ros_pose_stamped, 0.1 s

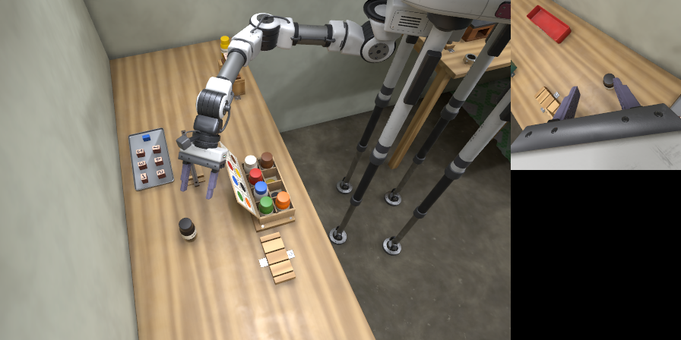R 626 619 1005, 4 67 -74, 100 -8 -2, 62. Base. Camera 356 1015 1755, 15 -55 -82, -96 -26 0
pose: {position: {x: 0.6257, y: 0.6185, z: 1.0050}, orientation: {x: -0.687, y: -0.631, z: -0.258, w: 0.252}}
gripper: {position: 0.0618}
base: {forward: 0.0000, left: 0.0000, turn_left: 0.000}

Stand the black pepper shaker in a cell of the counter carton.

pose: {position: {x: 0.6510, y: 0.6344, z: 0.9717}, orientation: {x: -0.661, y: -0.663, z: -0.243, w: 0.253}}
